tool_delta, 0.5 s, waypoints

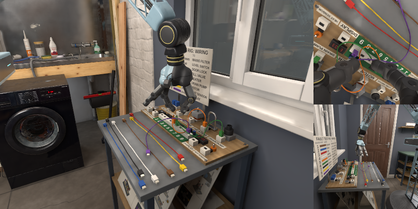R 76 282 692, 7 99 13, -89 1 45, 20, tips 0 -23 176, 30 126 156, 0 20 178, -30 122 159. Base. Camera 447, -1 36 93, 100 2 0

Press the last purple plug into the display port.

R525521510496507457501t500500500i500499501m500501500r500504496 B500500500
